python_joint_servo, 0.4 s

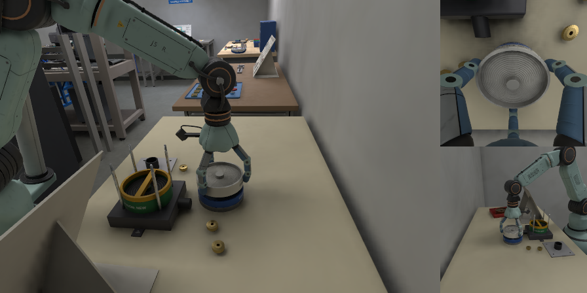R joints -11 17 95 -3 57 -41, 472 93 67, -1 0 -100, 59 81 -1, 113, tips 0 -67 148, 56 31 147, -55 31 147. Torso joints 168. Base. Camera 500 -430 431, -4 88 -47, 100 2 -5
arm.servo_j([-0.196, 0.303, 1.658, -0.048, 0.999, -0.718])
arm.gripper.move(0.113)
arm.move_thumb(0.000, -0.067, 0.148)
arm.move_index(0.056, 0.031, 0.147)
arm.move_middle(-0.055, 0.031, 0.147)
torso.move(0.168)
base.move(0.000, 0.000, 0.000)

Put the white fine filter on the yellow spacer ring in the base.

arm.servo_j([-0.202, 0.188, 1.571, -0.045, 1.201, -0.721])
arm.gripper.move(0.098)
arm.move_thumb(0.000, -0.046, 0.149)
arm.move_index(0.025, 0.015, 0.145)
arm.move_middle(-0.025, 0.014, 0.145)
